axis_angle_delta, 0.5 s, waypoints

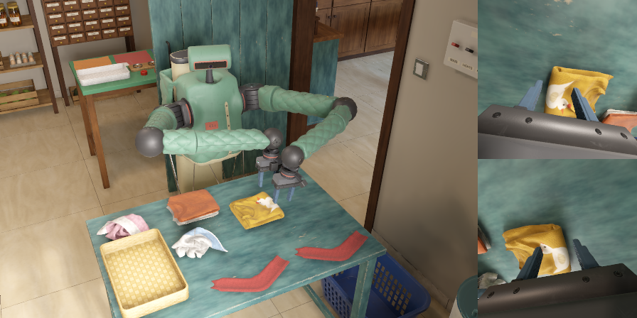R 663 -30 88, 7 -13 -99, 8 99 -13, 59. L 790 -38 87, -7 -14 -99, -7 -99 14, 57. Base. Camera 2075 -952 1282, -74 41 -54, 49 87 -1

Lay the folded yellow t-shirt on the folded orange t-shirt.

right position: 0.3 -1.6 -4.1; rotation: -0.48 -0.37 0.80 0.6; gripper: 5.6
left position: 0.2 -1.5 -4.2; rotation: 0.12 0.23 0.97 0.5; gripper: 5.7
base: 0.0 0.0 0.0
